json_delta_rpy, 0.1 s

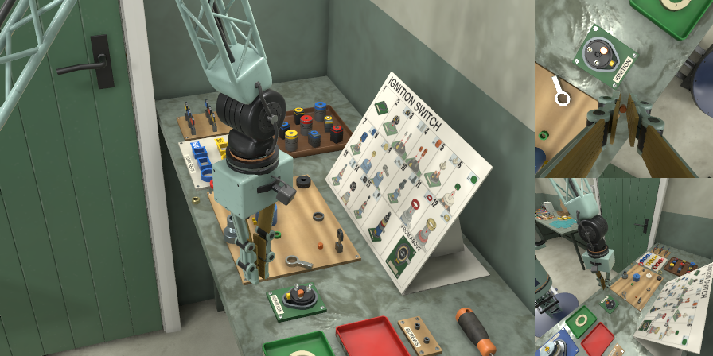R 599 308 64, 0 0 -100, -90 -44 0, 11. Base. Camera 348 -676 938, 23 80 -55, 96 -28 -2

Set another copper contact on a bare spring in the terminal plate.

{"arm": {"position": {"x": 16.8, "y": -6.8, "z": 1.8}, "rotation": {"roll": 0.2, "pitch": 0.0, "yaw": 7.8}, "grip": 0.05}}
